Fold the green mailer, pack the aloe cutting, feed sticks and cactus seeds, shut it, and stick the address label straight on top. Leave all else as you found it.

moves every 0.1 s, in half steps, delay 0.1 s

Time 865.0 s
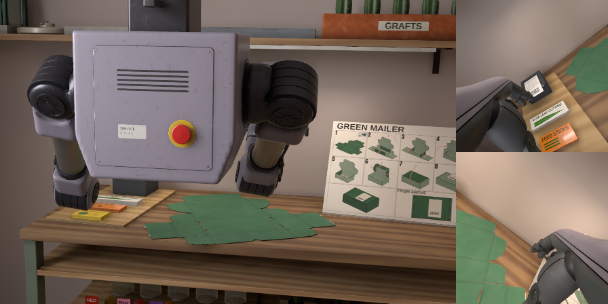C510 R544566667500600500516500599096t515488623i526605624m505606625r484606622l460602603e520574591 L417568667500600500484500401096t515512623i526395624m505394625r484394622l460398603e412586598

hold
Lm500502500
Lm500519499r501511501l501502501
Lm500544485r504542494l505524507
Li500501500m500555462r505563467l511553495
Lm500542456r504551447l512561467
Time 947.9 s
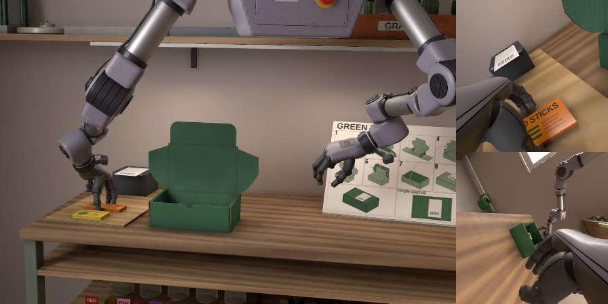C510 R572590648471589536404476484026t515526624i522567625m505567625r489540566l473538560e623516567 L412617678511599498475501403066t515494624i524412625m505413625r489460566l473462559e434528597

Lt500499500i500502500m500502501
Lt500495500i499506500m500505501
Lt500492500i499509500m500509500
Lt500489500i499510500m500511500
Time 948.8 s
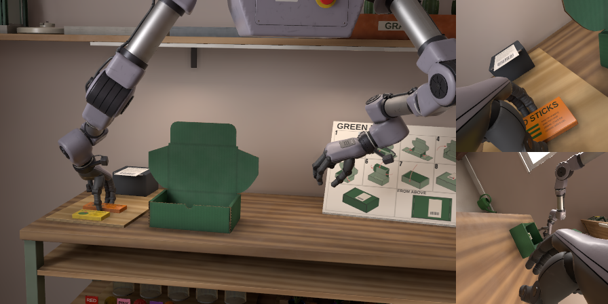C510 R572590648471589536404475484026t515526624i522567625m505567625r489540566l473538560e623516567 L412617678510599498475501403047t515485625i523423625m505422625r489460565l473462559e434528596

Lt501483497i499508499l500500497
L501496498t501482497i499510498m500509498r500500497
L502472496i499511498r500500497l500500498
L501442492t502483497l500500498
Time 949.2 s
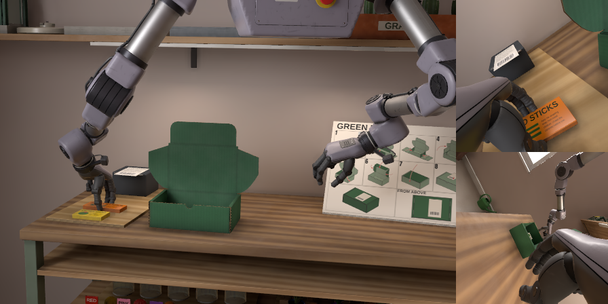C510 R572590648471589536404475484026t515526624i522567625m505567625r489540566l473538560e623516567 L412616678510599498475500403045t514483624i523424625m505423625r489460562l473462556e434528596

L501426483r500500497l500500498
L504432476
L507458484i499510499r500499497l500499498
L504486495
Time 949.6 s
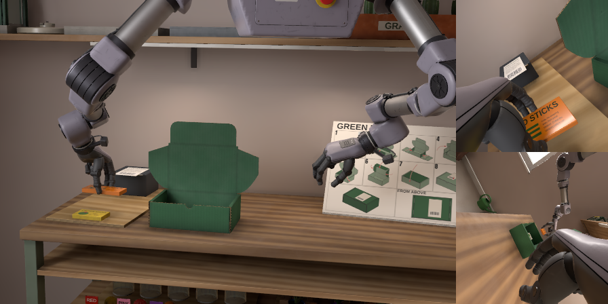C510 R571590648471589536405475484026t515526624i522567625m505567625r489540566l473538560e623516567 L413602674509600498475500403045t515484624i523424625m505423625r488459558l473462554e425518584

hold
Lt502483497r500499499l500499498
hold
Lt502484498i499509499m500508499r500499499
L509496491t501485498m500507499r500499499l500499499
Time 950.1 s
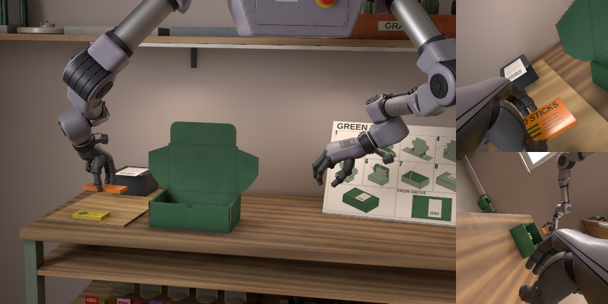C510 R572590648471589536404475484026t515526624i522567625m505567625r489540566l473538560e623516567 L413601674510599498475500403045t515484624i523424626m505423625r488458556l472461551e425518584

L520488474
L539482456t501486498i499508499
L559476447t501487498i500507499m500506499
L578480454t501488499m500505499
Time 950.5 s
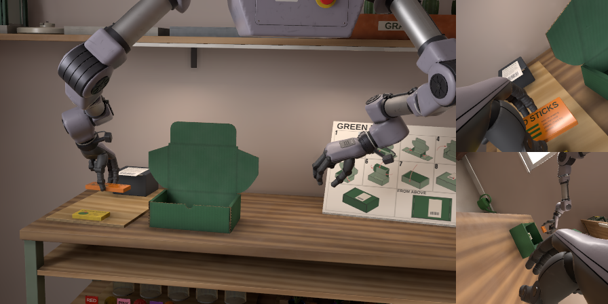C510 R571590648471589536404475484026t515526624i522567625m505567625r489540566l473538560e623516567 L418599669510600498475500403045t515484624i523424626m505424625r488457555l472460551e423514577

L594488467498498499500t501489499i500506499
L603496480
L602498487501496498500
L601498486t501488498
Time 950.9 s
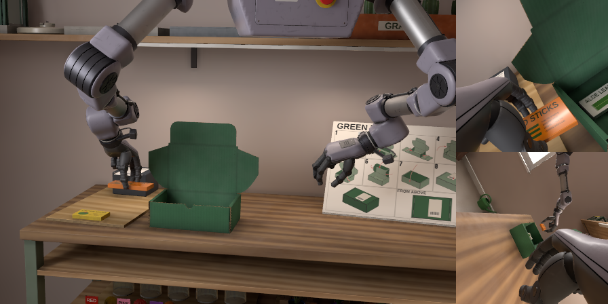C510 R572590648471589536404475484026t515526624i522567625m505567625r489540566l473538560e623516567 L437596661510599497476500403046t514484625i523424626m505423625r488457555l472460550e433515566

L601498486500498500500t501487498
L602498487500498500500
L602498487500496500500i500507499m500506499
L598504487
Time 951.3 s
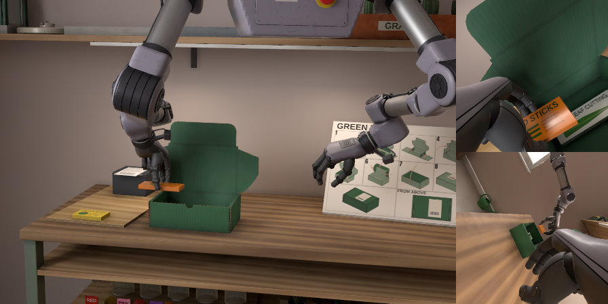C510 R572590648471589536404476484026t515526624i522567625m505567625r489540566l473538560e623516567 L462595658510600498478500402046t515484624i523424626m505423625r488457555l472460550e469528558

L586512488498498499500
L563536491
L530570496
L507578499501500498500
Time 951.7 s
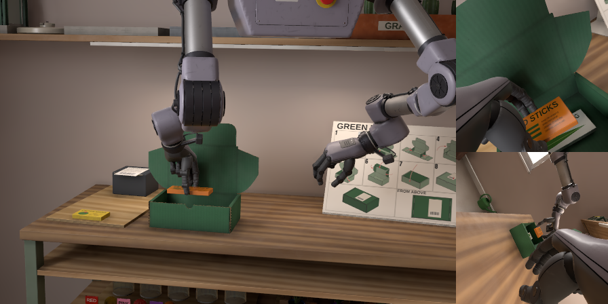C510 R572590648471589536404476484026t515526624i522567625m505567625r489540566l473538560e623516567 L478599655510599498480500402046t515484624i523424626m505423625r488457555l472460550e489529559

L500566500
L500544500t501494499i500504499m500503499
L500522500t500499500i500501500m500501500
L500508500t500501500i500499500m500499500
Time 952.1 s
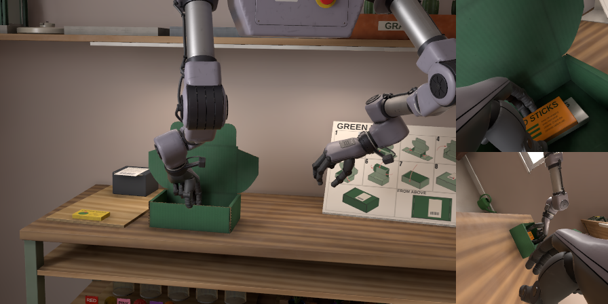C510 R572590648471589536404475484026t515526624i522567625m505567625r489540566l473538560e623516567 L479614655511599498480500402046t515485624i523424626m505423625r488457555l472460550e489532564

hold
Lt500501500i500498500m500498500
hold
Lt500504500i500495500m500495500
L500498500t500501500i500498500m500499500r500502504l500501503
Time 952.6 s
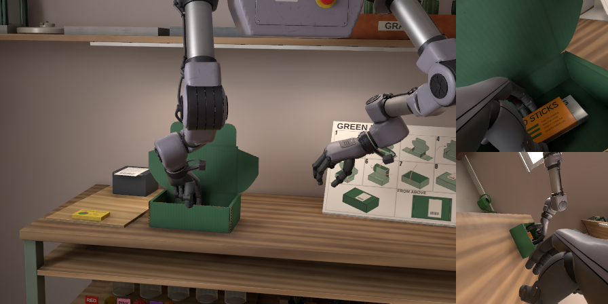C510 R572590648471589536404475484026t515526624i522567625m505567625r489540566l473538560e623516567 L479615655511599498480500402052t514487624i523421626m505420626r488457555l472460550e489532564

L498480499t500503500i500496500m500496500r500501505l500501504
L497458497t501505500i501494500m500494500r500501505l500501504
L494434495t501508500i501491500m500491500r500501505l500501505
L489418495t500507500i501492500m500492500r500501505
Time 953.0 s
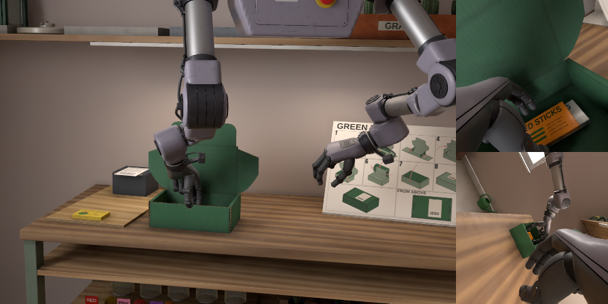C510 R572590648471589536404475484026t515526624i522567625m505567625r489540566l473538560e623516567 L479608655511599498480500402061t515491625i524415626m505415626r488458561l473461555e489531562

L470430498r500501504l500501504
L448454499t500502500
L423480501500502500500r500500501
L407498502500504500500r500500501
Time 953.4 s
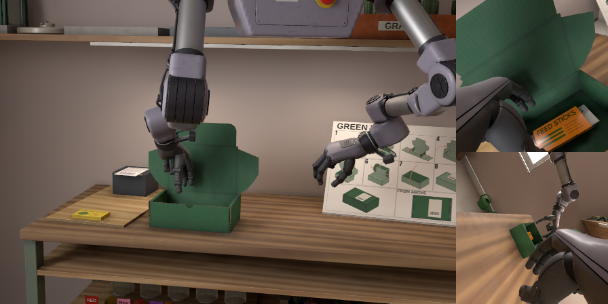C510 R572590648471589536404475484026t515526624i522567625m505567625r489540566l473538560e623516567 L468595654510599498480500402073t515497625i525409626m505409626r489460565l473462559e472526556

L401506502
L398508503500502500500
L401510502
L399510501500502500500
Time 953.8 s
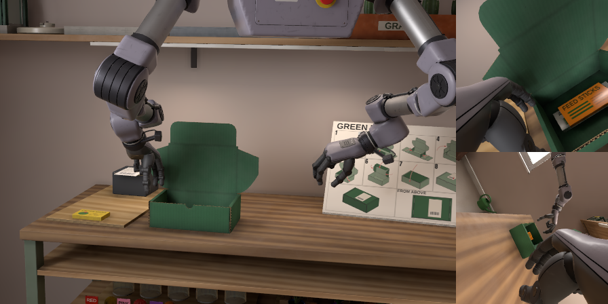C510 R572590648471589536405475484026t515526624i522567625m505567625r489540566l473538560e623516567 L446597655511599497478500403073t515497625i525409626m505409626r489460566l473462559e440516559

L399508501500504500500
L398508503
L401510502501502503500
L401510502
